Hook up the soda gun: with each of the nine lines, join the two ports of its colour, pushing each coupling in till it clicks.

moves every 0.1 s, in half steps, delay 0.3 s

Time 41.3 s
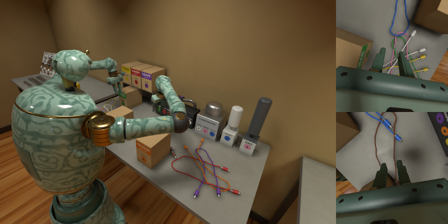C531 R487637475488597521586500551023e512604396 L409635538522597486447500415030e328591529

hold
hold
R499512503497502499500
R497530506494502497500
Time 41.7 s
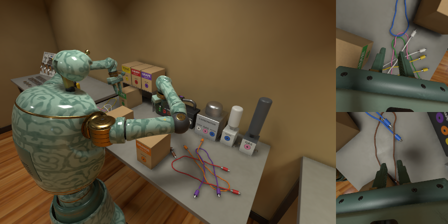C531 R487637475488597521586500551023e513604396 L410635538521597486446500416030e328591529

R492556514489504493500
R492574521485508490500
R493584523484508489500
R492590521484508489500
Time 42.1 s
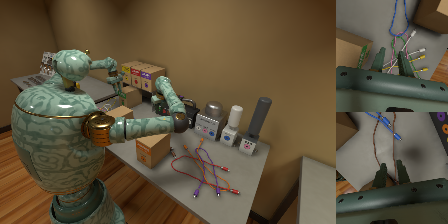C531 R487640476489598518586501550023e512605398 L410635538521597486447500416030e328590529

R492590518485508490500
R493584516487506494500
R495576508
R498566501498500497500
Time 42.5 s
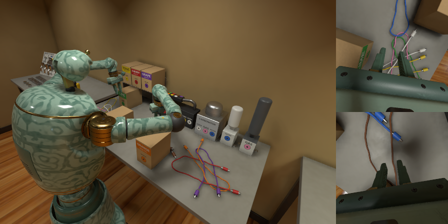C531 R485659481497600506589500545023e509611408 L410635538521597486447500416030e328590529

R499552498
R500540500
R500526500
R499516498
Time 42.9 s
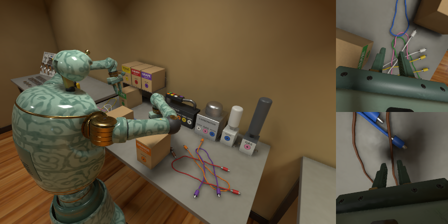C531 R484676483500600500590500543023e505619413 L410635538521597486446500416030e328590529

hold
R500500500
R500498500500500500476
hold
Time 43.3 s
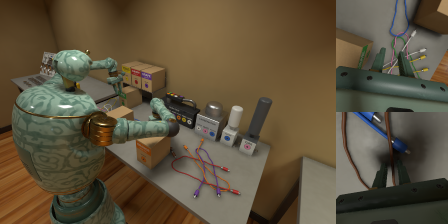C531 R484683483500600500590500543023e504623413 L410635538521597486446500416030e328590529

hold
hold
hold
hold
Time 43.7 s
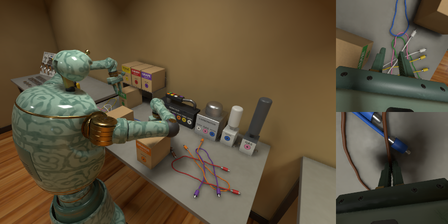C531 R484683483500600500590500543005e504623413 L410635538521597486447500416030e328591529

R500488500
R500478504
R500466512501500502500
R503462521501498502500
R505472536502492503500
